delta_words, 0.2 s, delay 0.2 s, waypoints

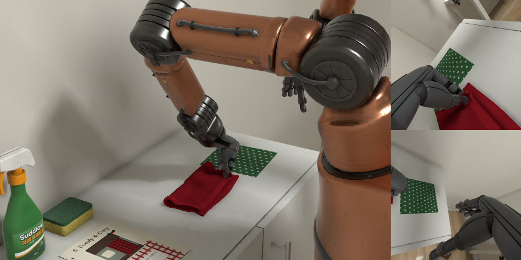R 220 526 1358, 0 100 0, -24 0 97, 81, tips 13 -10 103, 18 89 104, 3 90 105, -11 90 102. L 74 707 1361, 2 100 2, -54 3 -84, 0, tips 12 -31 106, 15 -42 105, 4 -42 106, -10 -38 102. Camera 726, 0 40 91, 100 0 0

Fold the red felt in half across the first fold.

R up 1 L left 1 down 1 tipaway 0 open 1t504472488i502515494m500507496r500499500
